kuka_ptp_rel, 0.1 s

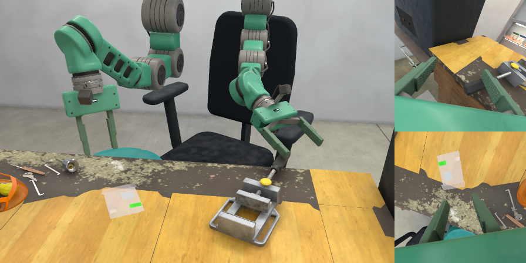R joints 58 -2 82 44 69 -143 21, 335 -672 87, 29 -7 -96, -27 -96 -1, 50. L joints -52 17 44 40 -38 -58 -108, 588 -265 53, 93 -18 -32, -19 -98 -1, 104. Torso joints 271. Base. Camera 1013 -986 496, -67 59 -45, 66 75 0

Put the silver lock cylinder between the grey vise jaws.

R: PTP_REL {A1 3.50, A2 -1.00, A3 0.69, A4 -0.05, A5 3.76, A6 -1.97, A7 -5.09}
